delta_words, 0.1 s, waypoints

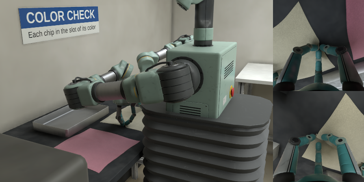R 43 505 1414, 2 100 3, -48 4 -88, 20, tips 0 -18 146, 15 9 146, -15 9 147. L -66 506 1207, -2 100 -3, -48 -4 -88, 6, tips 0 12 144, 9 -5 143, -9 -5 143. Base. Camera 522, -1 28 96, 100 2 0

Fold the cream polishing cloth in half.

R down 1 away 1 ccw 1 open 1t500500500i500500500m499500500 L right 1 down 1 tipaway 0 open 15t500505503i508496504m492495504 B500500500
